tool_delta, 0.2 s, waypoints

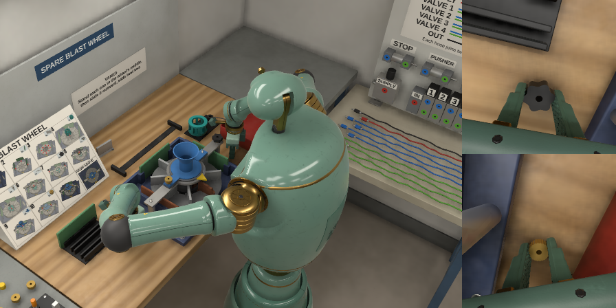R 78 1440 1535, 0 100 0, 8 0 100, 23. L -256 1439 1104, 0 100 0, 57 0 82, 36. Base. Camera 1438, 3 69 73, 100 -5 0

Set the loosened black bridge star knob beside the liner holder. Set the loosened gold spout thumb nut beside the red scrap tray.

R500500502500500500477 L500500502500500500464 B500500500
